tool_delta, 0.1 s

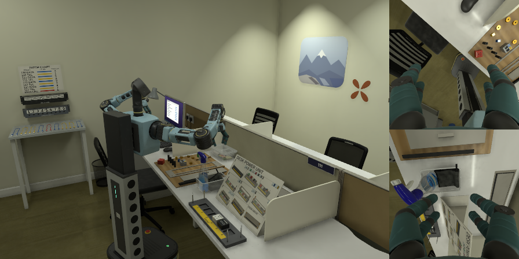R 144 619 1772, 3 100 -8, 93 0 37, 56, tips 18 -36 131, 19 36 131, -19 36 131, -19 -36 131. L -420 545 2239, 0 100 1, 91 1 -42, 112, tips 19 66 131, 19 -66 131, -19 -66 131, -19 66 131. Base. Camera 1672, -1 28 96, 100 2 0

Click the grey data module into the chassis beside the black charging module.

R594506498500500501501t500500500i500500500m500500500r500500500 L500500500 B500500500
